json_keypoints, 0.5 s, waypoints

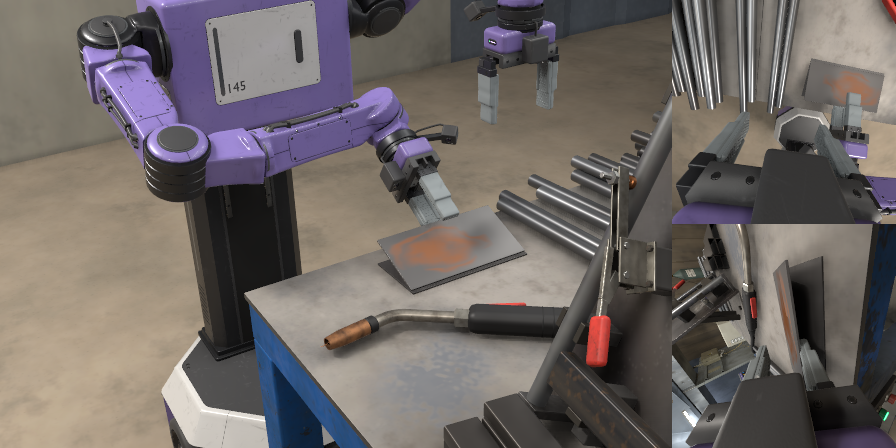R 512 101 54, 84 1 -55, -55 0 -84, 43. L 493 250 194, 0 0 -100, 0 -100 0, 94. Camera 1442 -517 633, -80 38 -46, 46 89 -7
{"right": {"points": [411.1, 100.1, 119.4, 529.0, 100.9, 80.6, 494.4, 100.7, 27.4]}, "left": {"points": [492.6, 250.5, 314.0, 492.6, 193.5, 194.0, 492.6, 307.5, 194.0]}}

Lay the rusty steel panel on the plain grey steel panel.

{"right": {"points": [399.9, 99.5, 112.8, 522.4, 100.3, 81.0, 478.5, 100.1, 13.6]}, "left": {"points": [492.6, 250.5, 314.1, 492.6, 193.5, 194.1, 492.6, 307.5, 194.1]}}
